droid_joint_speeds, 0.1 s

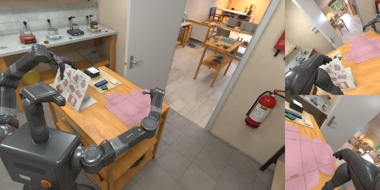R joints 99 44 -86 44 101 -49 -18, 726 -401 982, 20 5 -98, 95 24 21, 96, tips 15 -12 123, 21 106 124, 4 106 125, -13 107 122, -28 104 102. L joints 119 36 -58 100 80 -101 48, 467 128 1245, 17 -4 -98, -95 25 -17, 96, tips 15 12 123, 21 -106 124, 4 -106 125, -13 -107 122, -28 -104 102. Torso joints 231. Base. Camera -328 -450 1807, 79 10 -60, 20 -97 11

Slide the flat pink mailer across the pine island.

[-0.06, 0.04, -0.01, 0.07, -0.01, 0.07, 0.02, 0.00, 0.000, 0.000, 0.000, 0.000, 0.000, 0.000, 0.000, 0.000, 0.000, 0.000, 0.000, 0.000, 0.000, 0.000, 0.000, 0.07, -0.52, -0.27, -0.74, -0.28, 0.25, -0.20, 0.00, 0.000, 0.000, 0.000, 0.000, 0.000, 0.000, 0.000, 0.000, 0.000, 0.000, 0.000, 0.000, 0.000, 0.000, 0.000, 0.001, 0.000, 0.000, 0.00]
